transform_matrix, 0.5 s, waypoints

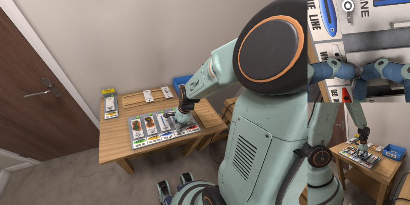R 329 -44 23, 0 1 -100, 81 -59 -1, 9, tips 0 -14 133, 10 5 132, -10 7 133. Base. Head -16 50. Camera 49 189 621, 62 -18 -77, -28 -96 0
matrix: 0.590 0.807 0.002 0.329 0.807 -0.590 0.012 -0.044 0.011 -0.005 -1.000 0.023; gripper: 0.009; thumb: 0.000 -0.014 0.133; index: 0.010 0.005 0.132; middle: -0.010 0.007 0.133
base: 0.000 0.000 0.000
head: -0.279 0.872

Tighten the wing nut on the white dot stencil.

matrix: 0.590 0.807 0.000 0.328 0.807 -0.590 0.003 -0.044 0.003 -0.002 -1.000 0.061; gripper: 0.035; thumb: 0.000 -0.026 0.133; index: 0.022 0.013 0.132; middle: -0.023 0.014 0.133
head: -0.281 0.870
